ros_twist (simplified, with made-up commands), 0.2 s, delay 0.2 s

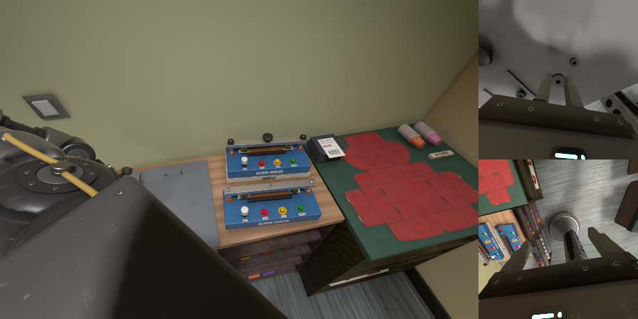R 369 -291 1365, 0 0 -100, -61 -79 0, 110. L 123 573 924, 0 0 -100, 7 -100 0, 25. Head 40 49. Camera 110 49 1591, 51 42 -75, 64 -77 0

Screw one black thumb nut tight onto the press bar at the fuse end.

right_twist: {linear: {x: 0.001, y: 0.000, z: 0.000}, angular: {x: 0.00, y: 0.00, z: 0.00}}
right_gripper: {position: 0.110}
left_twist: {linear: {x: 0.165, y: -0.142, z: 0.059}, angular: {x: 0.01, y: -0.01, z: 0.66}}
left_gripper: {position: 0.018}
head: {pan: 0.00, tilt: 0.00}
